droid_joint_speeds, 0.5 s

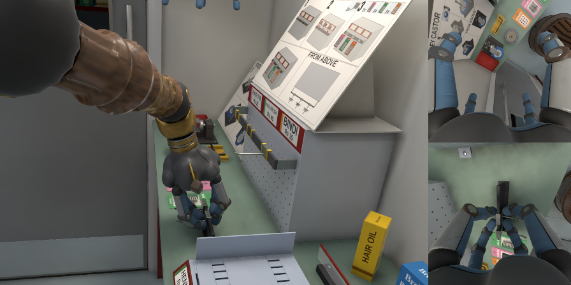R joints 20 77 -113 97 54 -65 -56, 679 38 34, 30 6 -95, -80 56 -22, 24, tips 0 -21 179, 23 0 179, 0 22 179, -22 0 179. L joints 76 103 -79 95 -76 99 -68, 625 537 477, 0 0 -100, 0 -100 0, 195, tips 0 110 179, 110 0 179, 0 -110 179, -110 0 179. Torso joints 422. Base. Camera 670 -653 492, 2 93 -37, 100 1 6

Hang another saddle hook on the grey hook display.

[0.00, 0.00, 0.00, 0.00, 0.00, 0.00, 0.00, 0.99, 0.000, 0.011, -0.006, -0.018, -0.001, -0.009, -0.001, -0.015, -0.009, 0.017, 0.001, -0.010, 0.00, 0.00, 0.00, 0.00, 0.00, 0.00, 0.00, 0.00, 0.000, 0.000, 0.000, 0.000, 0.000, 0.000, 0.000, 0.000, 0.000, 0.000, 0.000, 0.000, 0.000, 0.000, 0.000, 0.000]
